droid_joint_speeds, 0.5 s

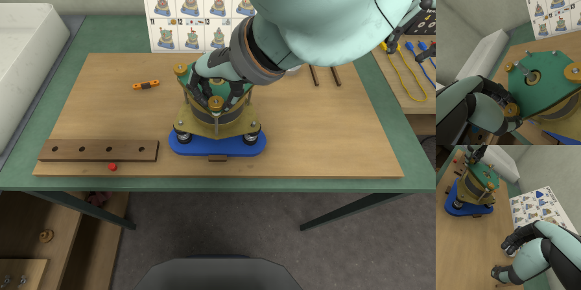R joints 112 102 -84 108 146 -72 -7, 495 -304 1023, 0 1 -100, 59 81 1, 29, tips 12 18 105, 20 60 105, 6 60 105. L joints 164 20 -121 103 157 -93 171, 422 -3 984, 0 0 -100, -46 -89 0, 18, tips 13 -27 104, 20 -57 105, 6 -59 105. Torso joints 147. Base. Head 0 46. Camera 203 -2 1238, 49 0 -87, 0 -100 0

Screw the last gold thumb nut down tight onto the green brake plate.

[-0.01, -0.01, 0.00, -0.01, 0.00, 0.01, -0.01, 0.64, 0.000, 0.000, 0.000, 0.000, 0.000, 0.000, 0.000, 0.000, 0.000, -0.21, 0.44, 0.33, 0.52, -1.05, 0.31, -0.61, 0.95, -0.001, 0.010, 0.004, 0.001, -0.005, 0.001, -0.002, -0.003, 0.002, 0.002, 0.000, 0.000, 0.000, 0.00, 0.00]
